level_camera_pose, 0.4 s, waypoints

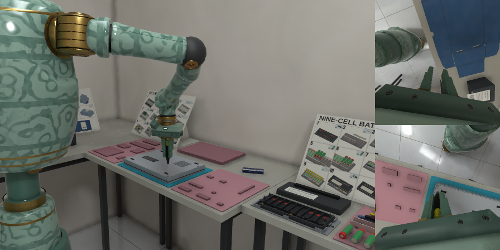R -73 384 1165, 1 100 -1, -96 1 28, 12. L -761 307 1357, 0 100 1, -25 -1 97, 22. Base. Camera 506, 0 22 97, 100 -1 0
R482596541501600499404501528012 L310577589500600501475499597022 B500500500

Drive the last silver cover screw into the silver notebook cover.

R482596541502600500422501438000
